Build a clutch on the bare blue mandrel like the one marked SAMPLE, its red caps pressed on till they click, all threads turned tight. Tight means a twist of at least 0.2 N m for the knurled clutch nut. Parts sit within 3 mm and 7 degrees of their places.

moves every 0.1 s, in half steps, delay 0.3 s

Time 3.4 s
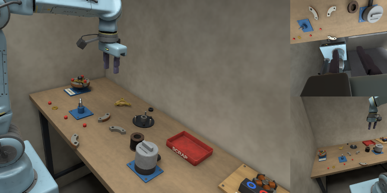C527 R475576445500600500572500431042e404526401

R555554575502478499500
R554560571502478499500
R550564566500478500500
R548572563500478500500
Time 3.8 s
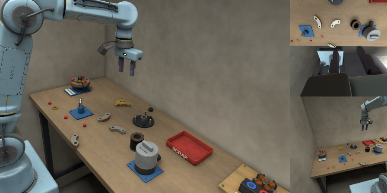C527 R487585461500600500582500443042e419529413

R544580558502478499500
R540584551502478499500
R535590544502476499500
R529594536500478500500
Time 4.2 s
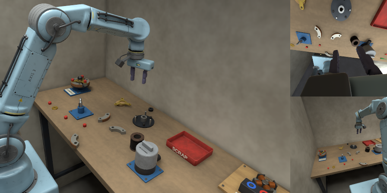C527 R498600475500600499591500458042e434536424

R524598529500478500500
R518600525502478499500
R512594515502480499500
R508586510499482498500
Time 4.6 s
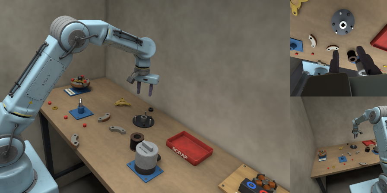C527 R506620485500600500597500475042e445545433

R505566507499486498500
R501552504500490500500
R502534499502494499500
R499522498
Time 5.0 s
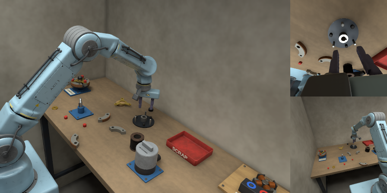C527 R508640488500600499599500490042e453553439

R499514498
R500508500
hold
hold
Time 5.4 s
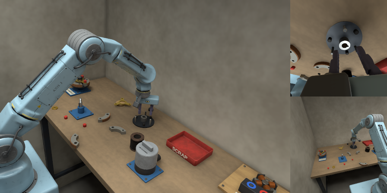C527 R508647488500600500600500494042e456556440

R501506502
R501514502
R501522502
R501526502
R501526502
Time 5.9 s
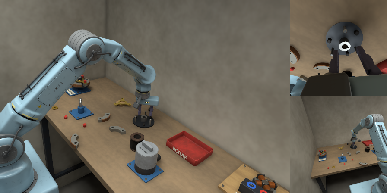C527 R509648488500600500600500493042e456557440

R501524502
R502516499
R502508499
hold
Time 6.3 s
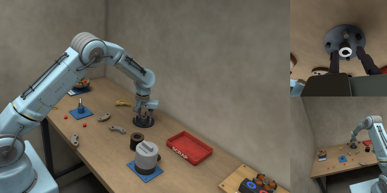C527 R509653489500600500600500493042e458559442

R500500500498500501460
R500500500498500501460
R500500500500500500460
R500500500502500499465
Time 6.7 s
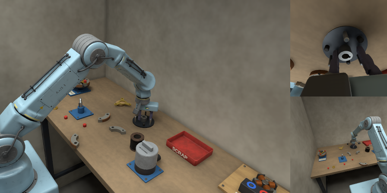C527 R509655489500600500600500493042e459560442

hold
R500500500500500500500
hold
hold
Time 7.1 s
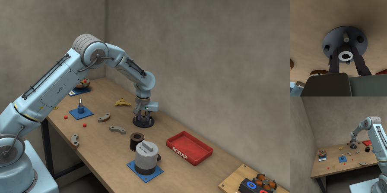C527 R509655489500600500600500493030e459560442

R500492500
R498484501
R496470501499510498500
R492458501499522498500
R478444504500534500500
R462440507500544500500
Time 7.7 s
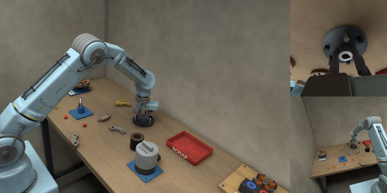C527 R509654489500600500600500492030e458560442

R439442509499556498500
R423446513499566498500
R411454514500570500500
R404462514500572500500
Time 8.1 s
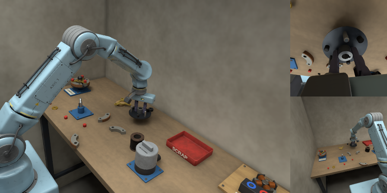C527 R502642490500600500593499464030e451554442

R401470516500572500500
R401476516499572498500
R398482514500574500500
R398486514500570500500
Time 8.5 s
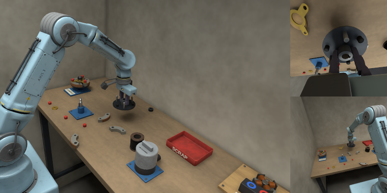C527 R483633493501600500561500421030e435544442

R399490516498570501500
R399492516498570501500
R410496512500564500500
R424500509500556500500
